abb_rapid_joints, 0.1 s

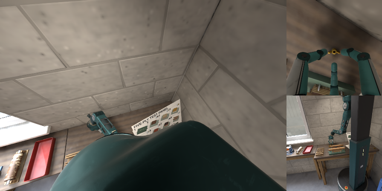R joints -3 16 71 37 -68 112, 497 86 51, 0 0 -100, -46 -89 0, 44, tips 0 -31 153, 26 15 152, -26 15 152. Torso joints 768. Base. Camera 83 -46 900, 41 -37 -83, -66 -75 0
MoveAbsJ [-3.4,15.7,70.7,36.9,-67.8,111.9], vmax, fine, tool0;
g_MoveTo 43.8;
Set_thumb [0.0,-30.6,152.6];
Set_index [25.9,14.9,152.3];
Set_middle [-26.1,15.1,152.0];
Set_torso [767.5];
Set_base [0.0,0.0,0.0];

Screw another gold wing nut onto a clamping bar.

MoveAbsJ [-3.4,15.7,70.2,37.0,-67.4,111.6], vmax, fine, tool0;
g_MoveTo 44.4;
Set_thumb [0.0,-31.1,152.2];
Set_index [25.9,15.2,152.3];
Set_middle [-26.3,15.0,151.7];
Set_base [-0.1,0.0,0.0];
